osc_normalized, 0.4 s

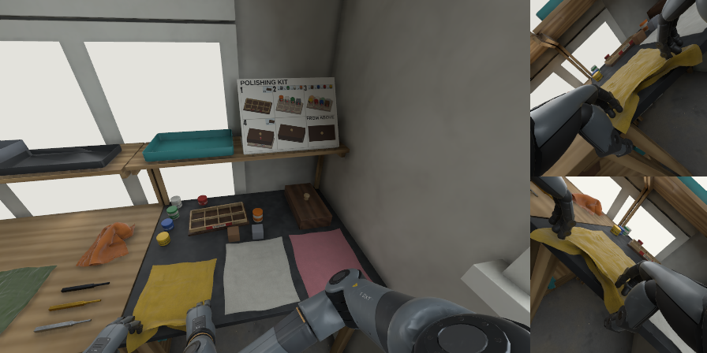R 456 28 10, 20 -2 -98, 98 -9 20, 52, tips 17 11 124, 27 83 125, 6 76 124, -16 83 121. L 501 215 9, 20 -7 -98, -88 42 -21, 53, tips 17 -11 123, 27 -80 125, 6 -80 124, -16 -83 121. Base. Head -25 32. Camera 132 -39 720, 77 -36 -53, -42 -91 0

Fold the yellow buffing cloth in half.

[-0.041, 0.017, 0.009, -0.005, -0.237, 0.005, -0.15, 0.000, 0.000, 0.000, 0.000, 0.000, 0.000, 0.000, 0.068, 0.007, 0.000, 0.000, 0.000, -0.017, -0.013, 0.007, -0.132, -0.181, 0.007, -0.12, 0.000, 0.000, 0.000, -0.002, -0.020, 0.001, 0.000, -0.035, -0.002, 0.000, 0.000, 0.000, -0.001, 0.000, 0.001, 0.000, 0.000]
